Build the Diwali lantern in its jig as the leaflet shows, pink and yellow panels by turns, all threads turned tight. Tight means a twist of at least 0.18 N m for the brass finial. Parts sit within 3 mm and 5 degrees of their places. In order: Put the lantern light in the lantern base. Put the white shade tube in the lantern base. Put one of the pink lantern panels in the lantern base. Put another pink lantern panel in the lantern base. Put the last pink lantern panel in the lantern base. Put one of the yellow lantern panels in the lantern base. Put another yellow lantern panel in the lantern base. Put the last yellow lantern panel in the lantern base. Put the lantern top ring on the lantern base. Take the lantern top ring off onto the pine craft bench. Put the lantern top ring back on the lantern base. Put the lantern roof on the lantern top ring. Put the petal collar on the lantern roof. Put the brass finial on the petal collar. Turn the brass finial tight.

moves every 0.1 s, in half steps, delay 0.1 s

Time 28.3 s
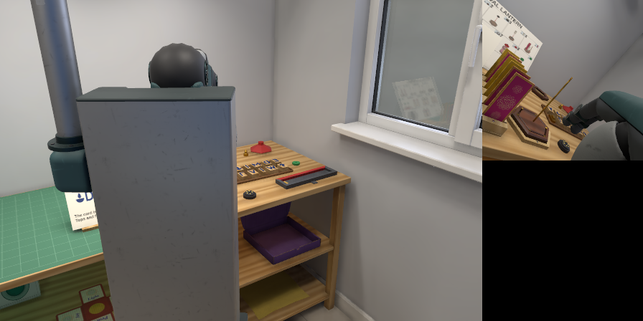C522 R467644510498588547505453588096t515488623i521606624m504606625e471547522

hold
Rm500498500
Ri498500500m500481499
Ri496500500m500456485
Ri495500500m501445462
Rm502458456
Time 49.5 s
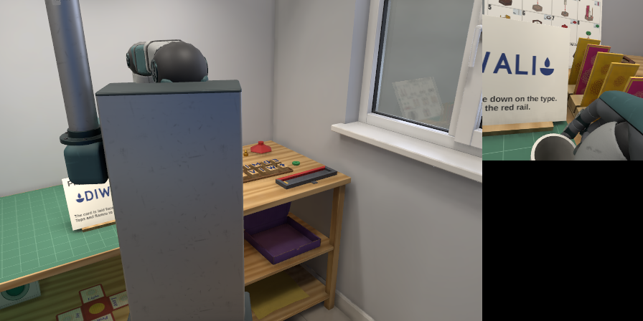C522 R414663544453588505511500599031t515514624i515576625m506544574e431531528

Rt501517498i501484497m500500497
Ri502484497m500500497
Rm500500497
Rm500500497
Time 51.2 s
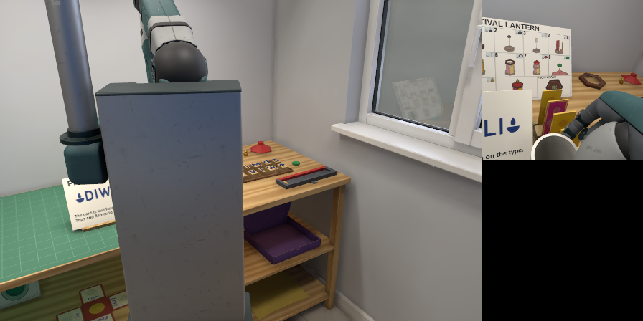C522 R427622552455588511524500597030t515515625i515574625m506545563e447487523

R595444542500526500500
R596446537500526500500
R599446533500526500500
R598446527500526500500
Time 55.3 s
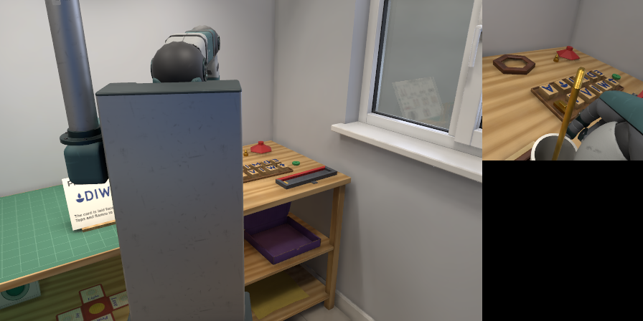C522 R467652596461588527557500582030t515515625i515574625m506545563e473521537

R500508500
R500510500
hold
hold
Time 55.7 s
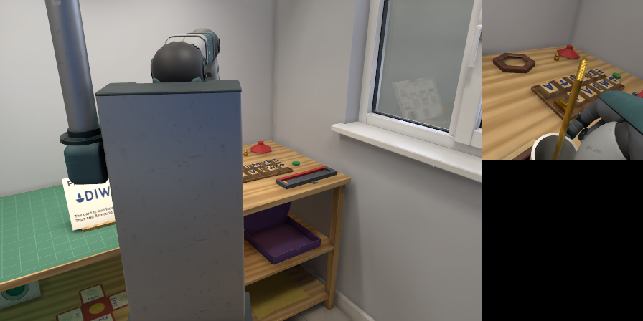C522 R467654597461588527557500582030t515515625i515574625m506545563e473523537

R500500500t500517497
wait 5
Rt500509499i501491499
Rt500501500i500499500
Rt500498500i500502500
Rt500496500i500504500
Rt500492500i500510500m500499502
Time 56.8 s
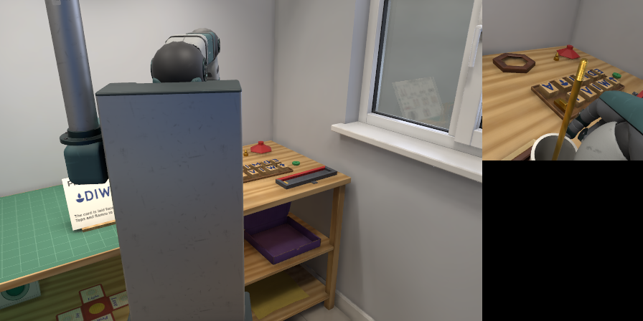C522 R467654597461588527557500582032t515514625i515576625m506545563e473523537

Rt500491500i500511500m500499506
Rt500495500i500508500m500498507
Rt500499500i500503500m500499507
Rm500500505
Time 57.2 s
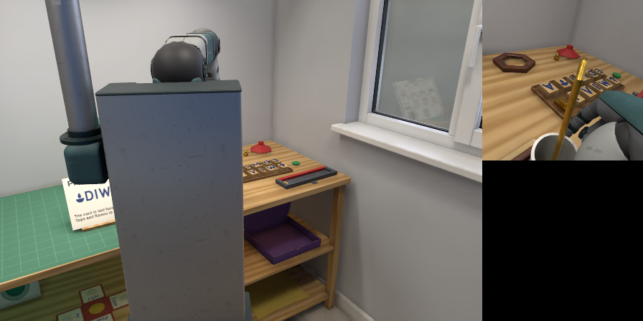C522 R467654597461588527557500582045t515505625i515587625m506543569e473523537

Rm500501504
hold
hold
R500492500
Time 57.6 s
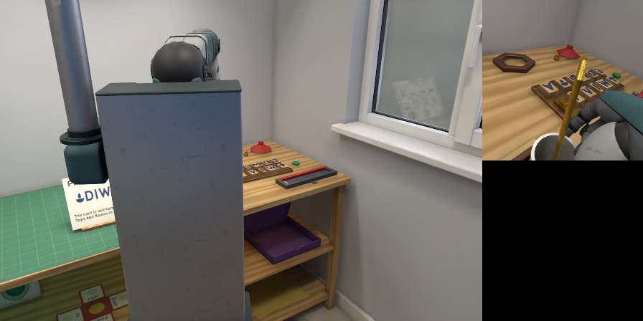C522 R467654597461588527557500582044t515506625i515587625m506544574e473523537

R500478500
R500466500
R500464500
R499472498
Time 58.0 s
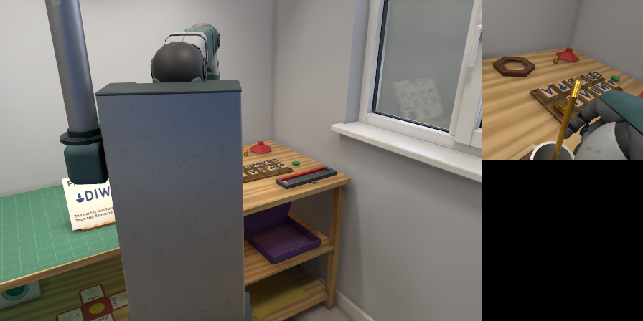C522 R467648596461588527557500582044t515506625i515587625m506544574e473518536

R500484500
hold
hold
hold
Ri500501500m500500501
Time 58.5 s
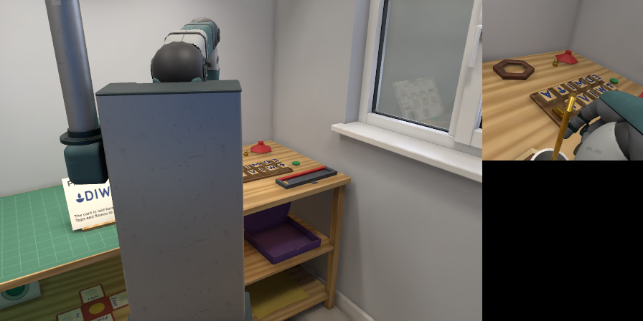C522 R467646596461588527557500582044t515506625i515587625m506544574e473516536

Rt500496500i501505501m500500510
Rt500490500i503511500m499508529
Rt500485499i505514499m498536546
Rt500486498i505513498m498559539
Ri502506499m499553520
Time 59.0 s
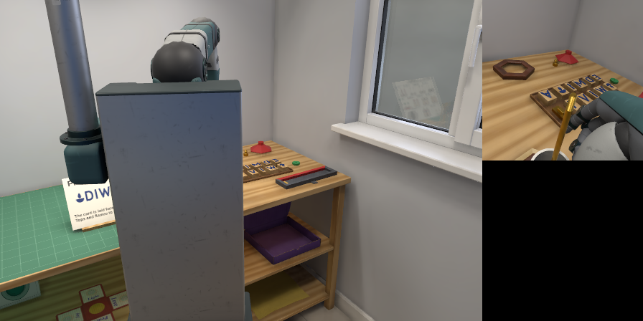C522 R467646596461588527557500582063t515497625i518598626m505552605e473516536

Ri501503499m500530504
Rt500498500m500511500
Rm500504500
hold
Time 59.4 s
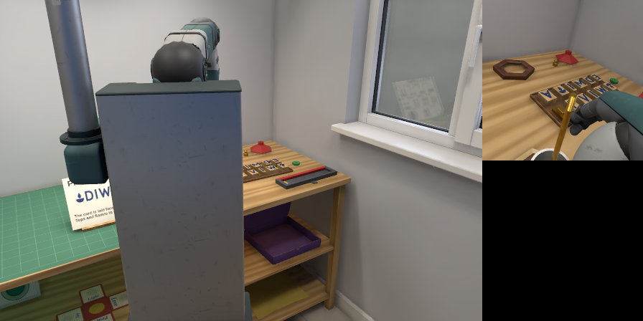C522 R467646596461588527557500582096t515488623i521605624m504605626e473516536

R500492500t500515502i500486502m500491500
R500468500t500512502i500483502m500489500
R494448501499496498500t500514501m500489500
R481438503498488492500t500509500i500490500m500489500
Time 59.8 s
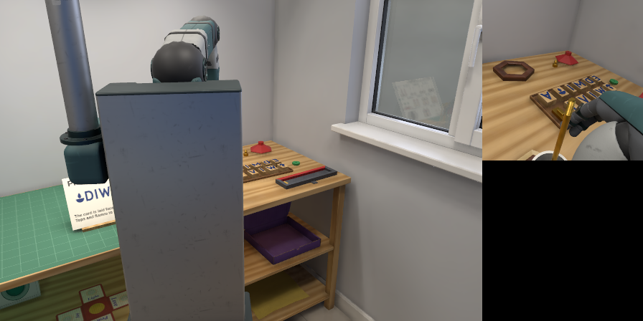C522 R467642597462588527557500582080t515499625i521591626m504597626e472511535

R469448504497478486500t500509500i500491500m500488500
R456470506497472481500t500509500i500491500m500488500
R450490507496468479500t500509500i500490500m500488500
R447500506496466478500t500508500i500489500m500488500
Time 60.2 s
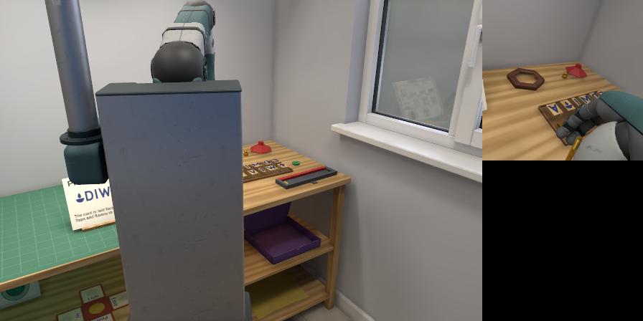C522 R461634597468593519544496590056t515510625i521581626m504583626e468504533

R447500506496466479500t500509500i500487500m500488500
R446500504498466479500t500509500i500493500m500487500
R448498503498466479500t500510499i500493499m500494499
R446500500498466479500t500511499m500494499
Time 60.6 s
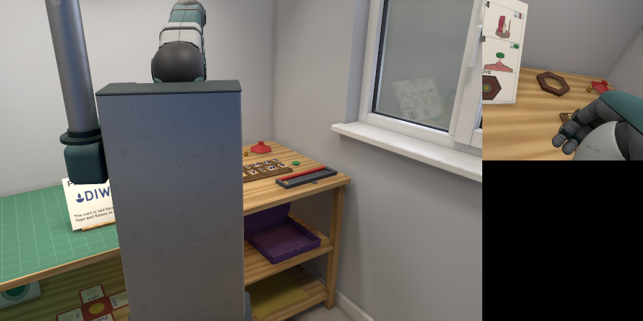C522 R452634598477597512523494597035t515519625i521568626m504570626e463503533

R446500500499466480500t500503499i500494499m500499499
R446500500499466480500t500501500i500498500m500498500
R447502497499466480500t500502500
R447500497499466480500t501508499i500497499m500498500
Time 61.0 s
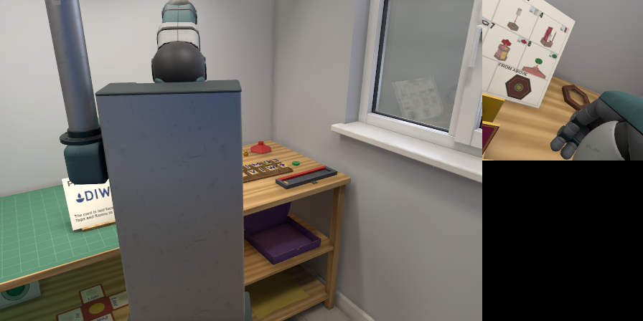C522 R442635598490599506498493600022t515527624i521563625m504565625e457503533

R446502495499466480500t500501500i501500500m500501500
R446500495502466481500t500505499i500497499m500498500
R448500494502466481500t499499500i500501500m500500501
R450500494502468481500t500505499i500498500m500498500
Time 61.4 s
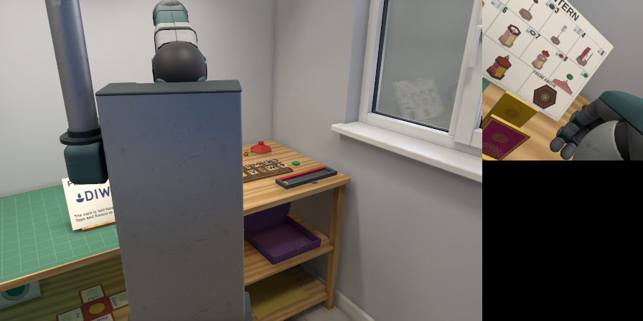C522 R431635598504600506470496595016t516531624i521561624m504564625e449504531

R454502494501470484500t500498501i500503501m500501500
R463502494501476488500
R475500495501484493500m500501500
hold
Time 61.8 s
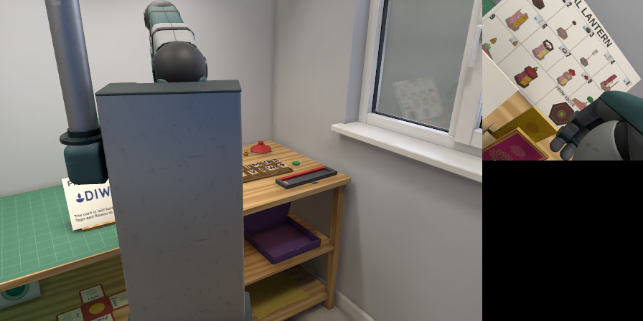C522 R424635597513599508453499589017t515531624i521563625m504564625e445504530

R496500500500498500500
R500500500
hold
R496506502
R485520505500498500500
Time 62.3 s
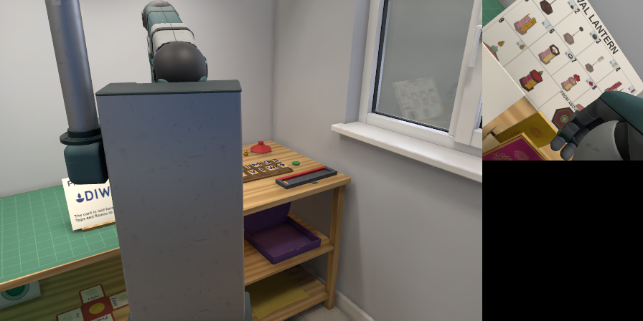C522 R422635597515599509451500587019t515530624i521564625m504564625e444504530

R478532509499496498500
R479538508499496498500
R487538504
R494536501
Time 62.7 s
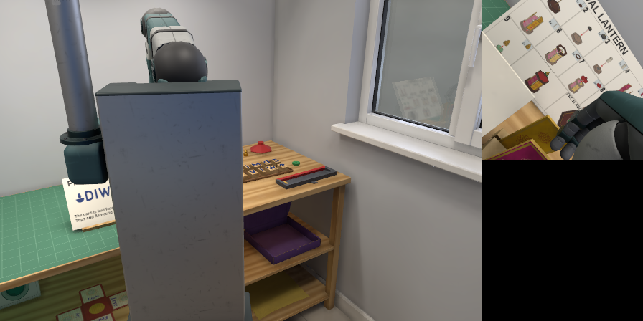C522 R419642598515599508449501586019t515530624i521564625m504564625e442512531

R498528501
R500516500
hold
hold
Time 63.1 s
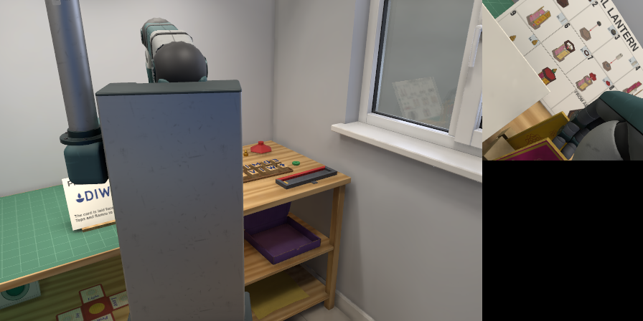C522 R418646598515599508449501586019t515530624i521564625m504564625e442516532

Rt500504500i500497500m500497500
Rt500506500i500495500m500495500
Ri500495500
Rt500505500i500495500m500495500
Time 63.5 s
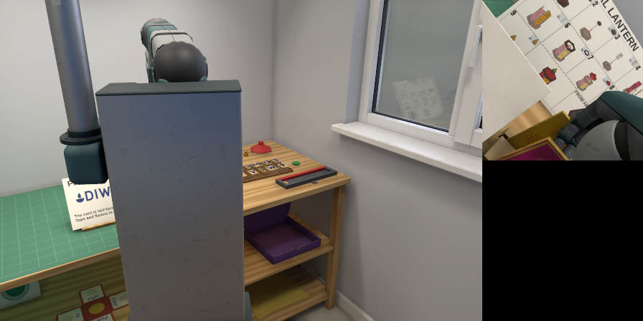C522 R418646598515599508449500586011t515534625i521561625m504561625e442516532

Rt500505500i500495500m500495500
Ri500495500m500495500
Rt500505500i500494500m500495500
Rt499500500i500495500m500497500
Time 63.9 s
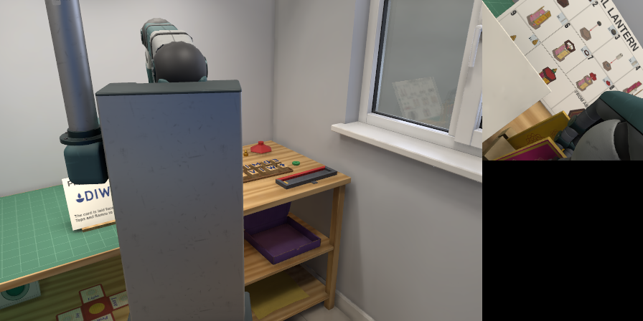C522 R418646598515599508449500586002t516538625i521555626m504555626e442516532

Rt500506498i500497498m500499499
Rt501513495i499494497m500498498
Rt502519493i499492496m500497498
Rt502516494i499491496m500496498
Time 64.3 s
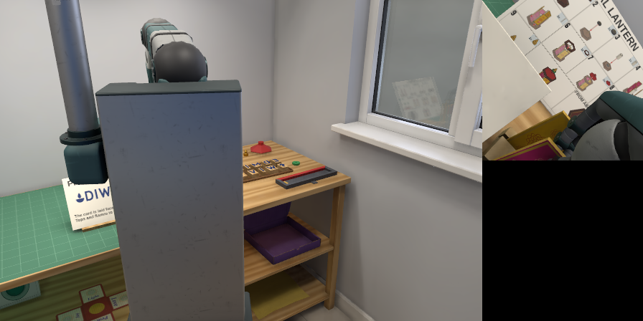C522 R418646598515599508449500586000t515540624i521554626m504555625e442516532

Ri500489495m500494497
hold
Ri499490496
R500498500
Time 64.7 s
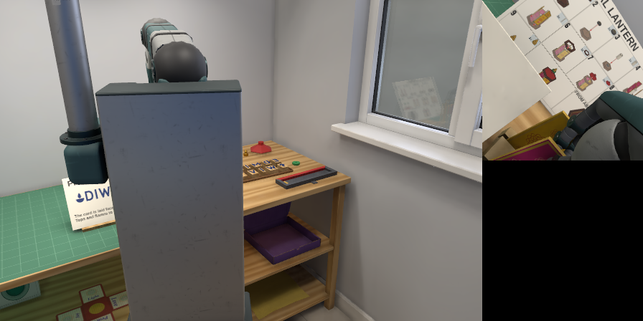C522 R418646598515599508449500586000t516540624i522554625m504555625e442516532

R500480500
R500456500
R500426500
R500404500
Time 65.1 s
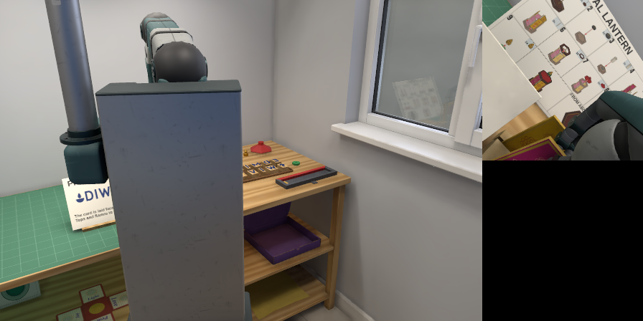C522 R418638598515599509448500586000t515540624i521554625m504554625e442509531

R500390500500500500500
R499390498
R487404487500496500500
R467426469500492500500
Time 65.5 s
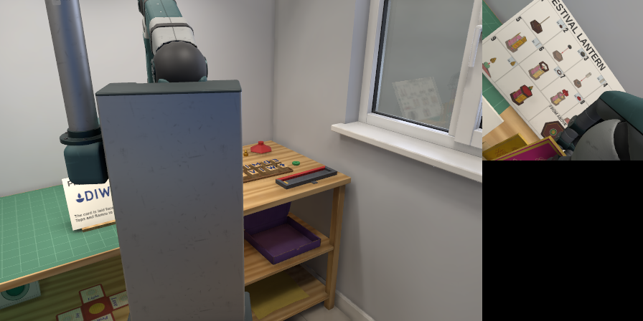C522 R418619598514599509448500586000t515540624i521554625m504554625e443495526

R447464446499486498500
R431498429499482498500
R428518417500482500500
R428522413501482502500
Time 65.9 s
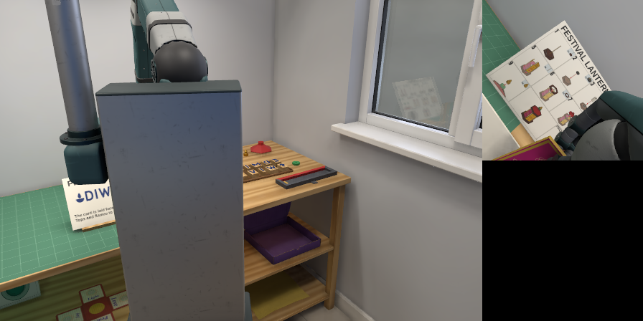C522 R407613587514598511440500580000t515540624i521554625m504554625e439485520

R431522409500480500500
R433522406500480500500
R438522401500480500500
R441522400498480501500
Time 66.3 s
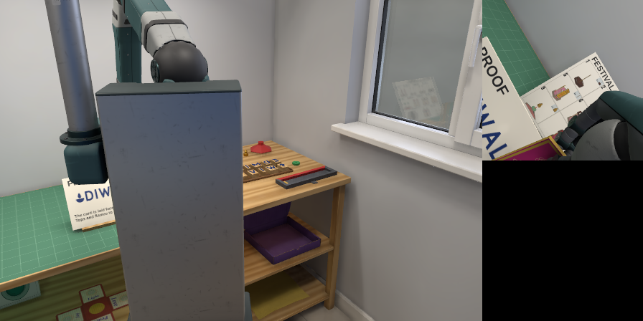C522 R393618569512598513429499571000t515540624i521554625m504554625e430485515

R447522397500478500500
R450524395501478502500
R457524394501478502500
R460524393498478501500
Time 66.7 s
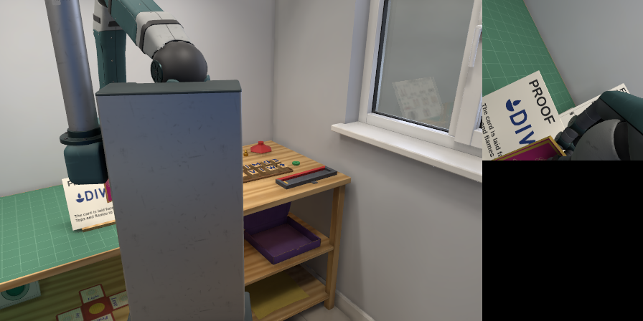C522 R381623546509598516418498557000t515540624i521554625m504554625e419486507

R467524389498478501500
R473524386498478501500
R478524388500476500500t501515494i500489496m501495498
R482526386500476500500
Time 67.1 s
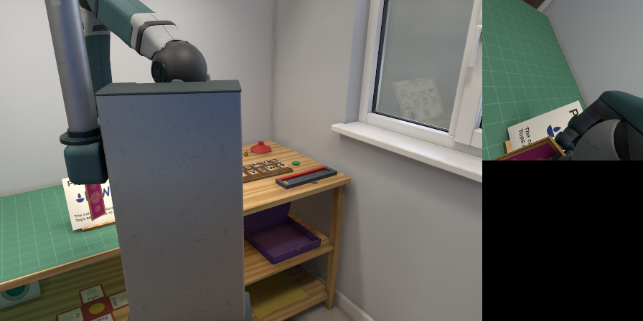C522 R376627527507598516411499546000t515540624i521554625m504554625e412488501

R490526389499478503500
R496524393499478503500
R498520411500480500500
R500516433500484500500
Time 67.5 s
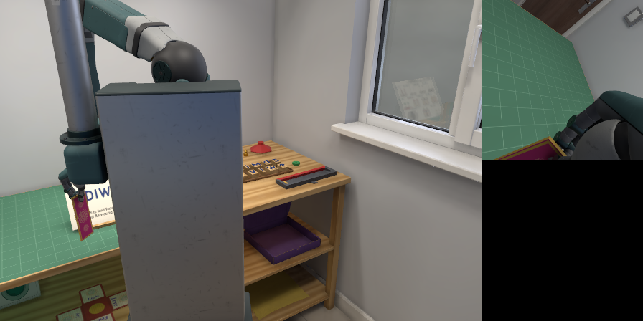C522 R374632506503598517405498530000t515540624i522554625m505555625e403492492

R501510462
R500504482
hold
hold
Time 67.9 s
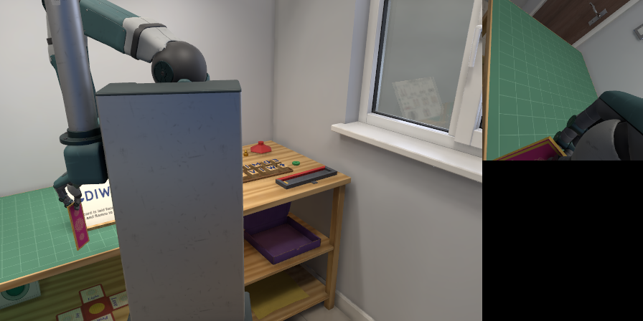C522 R374634499502598517403497526000t515540624i522554625m505555625e399494488

R500498500500500500500
R500498500
B498500497
B492500487
B482500471
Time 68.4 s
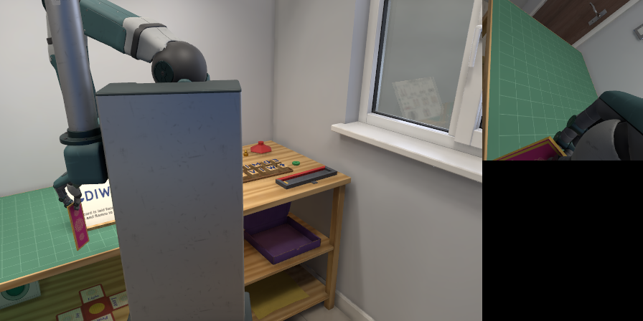C522 R375634499502598517404498526000t515540624i522554625m505555625e399494487

B471501452
R504498498 B462502436
B456503426
B453504424
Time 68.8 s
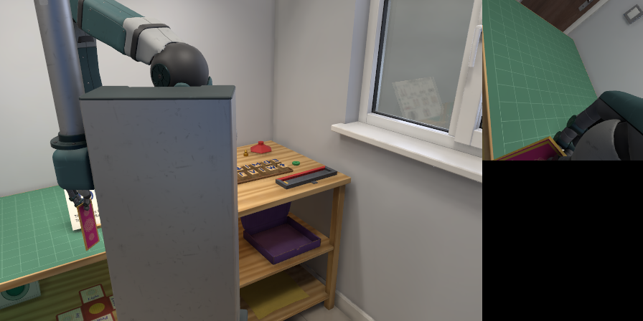C522 R384634498504598517408498538000t515540624i522554625m505555625e405494485

B454504426
B458503433
B465502444
B474502458
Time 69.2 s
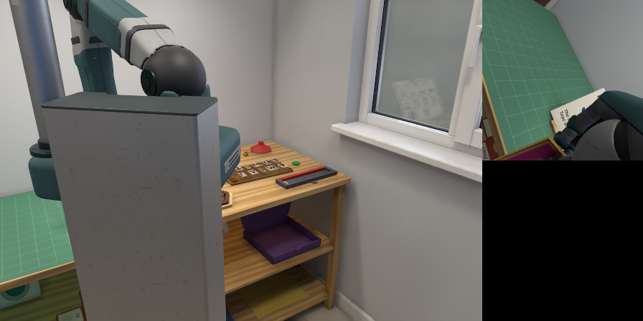C522 R397634496508598516417497556000t515540624i522554625m505555625e416494478

R499502503 B485501476
B498501490
R498500501 B511501492
B525501483
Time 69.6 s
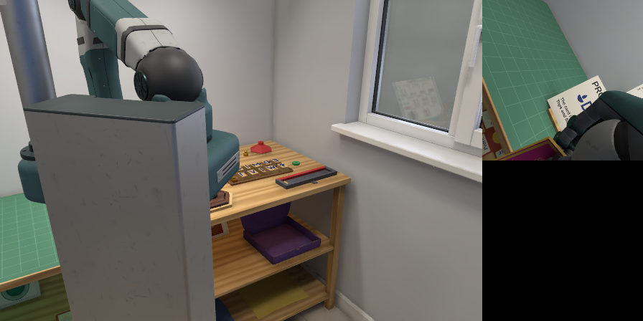C522 R401634496509598515421497561000t515540624i522554625m505555625e420494476

B537500470
R504502504 B549499459
B557498450
B564498446
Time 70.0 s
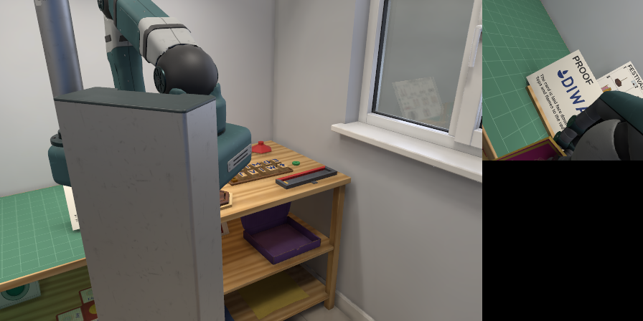C522 R416634516510598515427498568000t515540624i522554625m505555625e430494491

Rt502515494 B567497443
B568497442
B566497443
R502498499 B562497448
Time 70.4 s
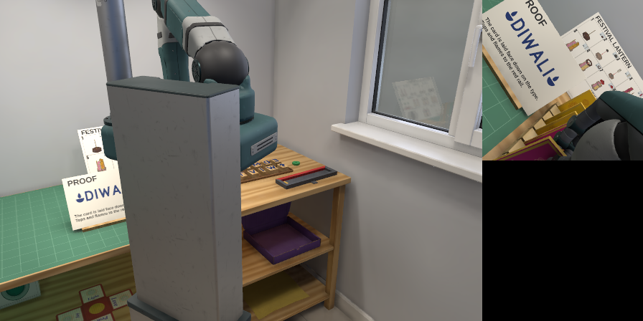C522 R445634547512598513438498579000t516540624i522554625m505555625e455494520

B555498453
B545498462
B534499471
R496498497 B521499482
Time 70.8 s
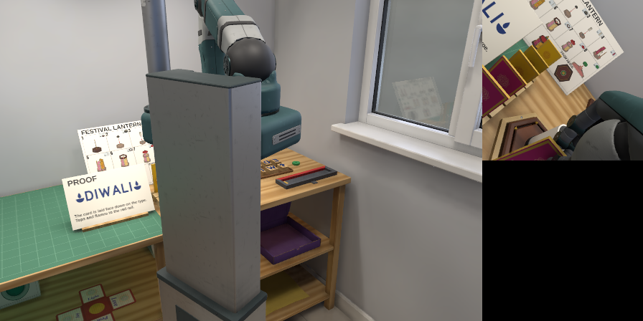C522 R472634569514598511449498586000t516540624i522554625m505555625e479494541

R496498496
hold
hold
hold
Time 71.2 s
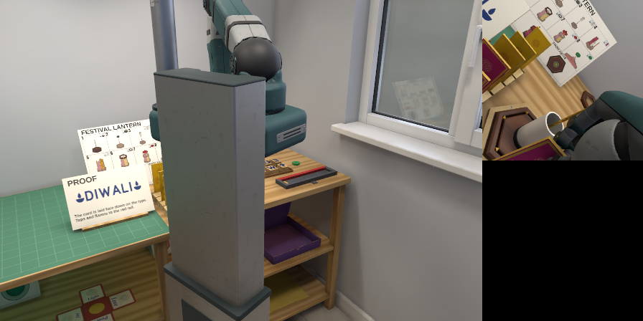C522 R476634571514598511450498587000t516540624i522554625m505555625e486494546

hold
hold
hold
hold
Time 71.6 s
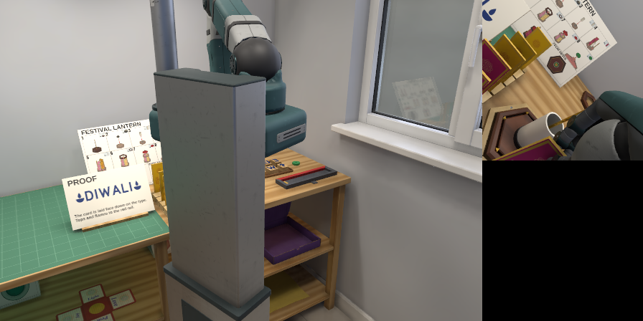C522 R476634571514598511450498587000t516540624i522554625m505555625e485494546

hold
hold
R496506515502500499500
R493514530504500500500
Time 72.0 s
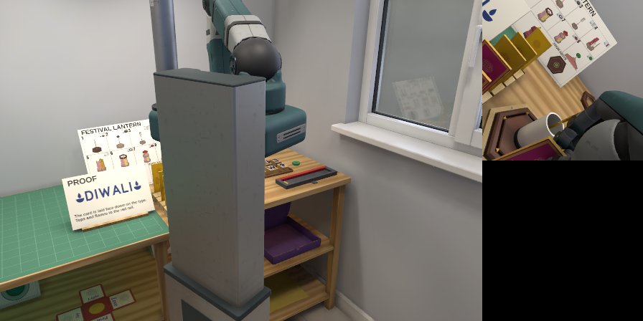C522 R476634572514598511450497587000t516540624i522554625m505555625e485494546

R489522546504500500500
R490524552506498499500
R491522545506498499500t503515495i498489495m500494497
R495520529
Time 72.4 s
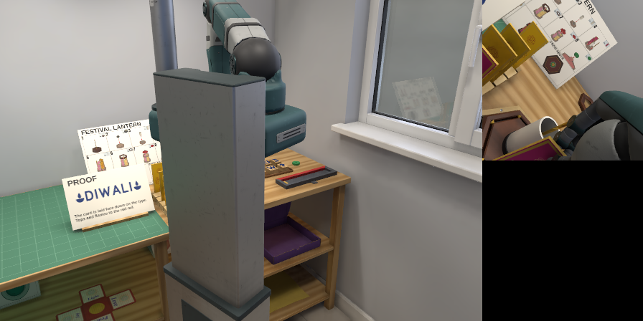C522 R474639582514598515449494586000t516540624i522554625m505555625e485500548

R497512513503500501500
R500504504
R500500500
hold
hold
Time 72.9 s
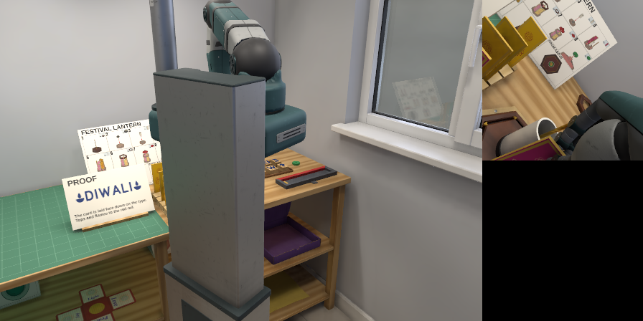C522 R473640584514598516449493586000t516540624i521554625m504554625e485502549

R499500498
R497500499499498498500
R496502497498496496500
R496500497498496496500
R496500497498496496500
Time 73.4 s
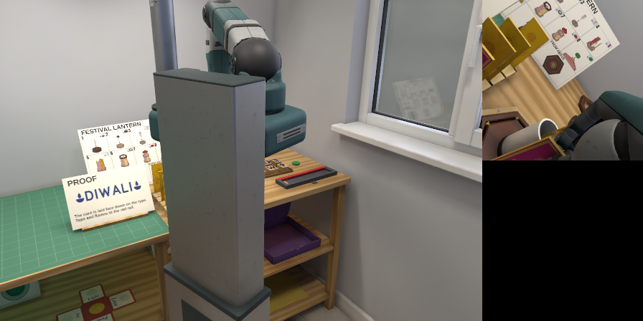C522 R473641583515598516448494585000t516540624i521554625m504554625e485502549

R496500497498496496500
hold
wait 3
R497500499
R497502499
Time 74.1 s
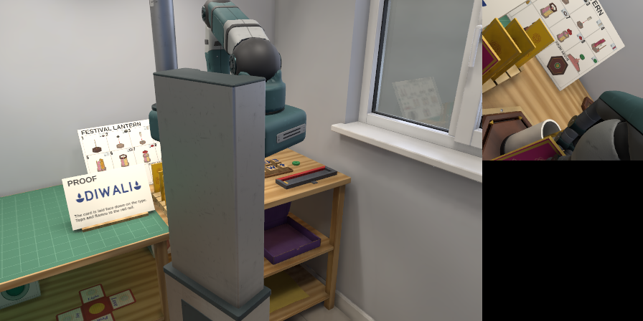C522 R472641583516598515446496584000t516540624i521554625m504554625e484502549

R500506500t501515494
R500510500
R500512500
R500510500
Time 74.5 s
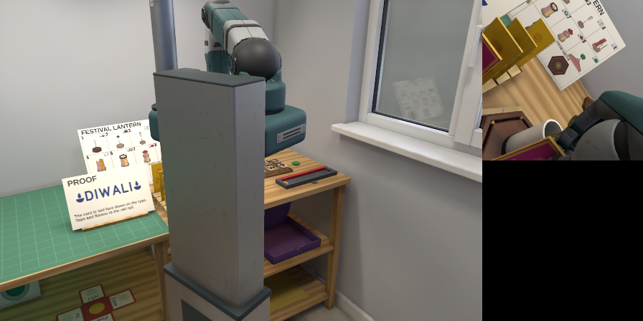C522 R472642583516598515446496584000t516540624i520554625m504554625e484503549

R500510500500500500500
R500510500
R500512500
R500512500
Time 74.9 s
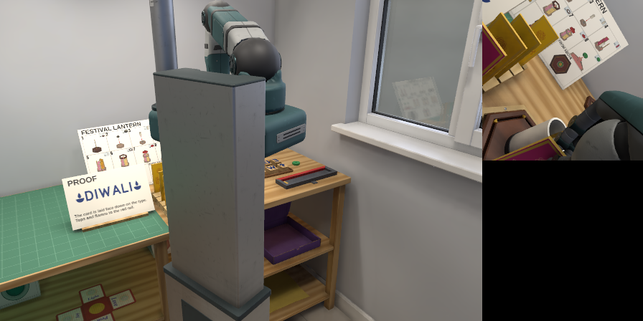C522 R472644583516598515446496584000t516540624i520554625m504554625e484505550

R500510500
R500508500
hold
R500500500
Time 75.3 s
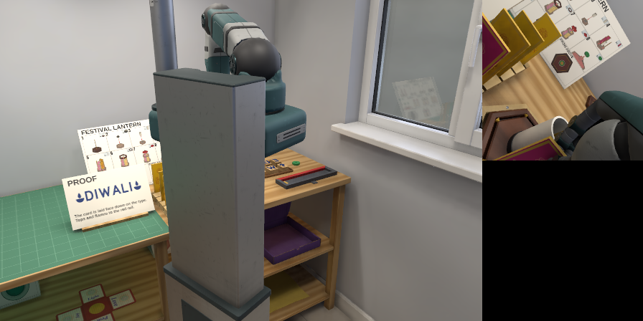C522 R472646583516598515446496584000t515540624i520554625m504554625e484507550

hold
R500500500
hold
hold
hold
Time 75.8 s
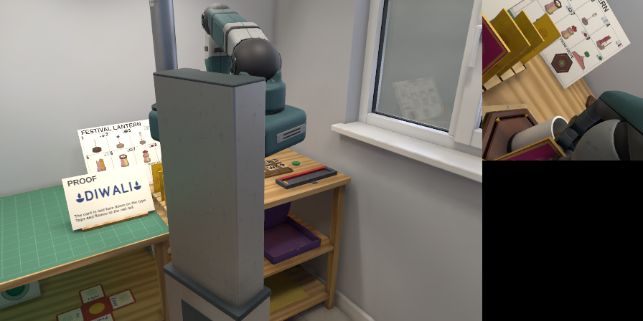C522 R472646583516598515446496584000t515540624i520554625m504554625e484507550

R499500498t502511496i500493497m500497498
Rt500503499i500498499m500499499
R500500500t500499500i500501500m500501500
Rt500497500i500503500m500503500
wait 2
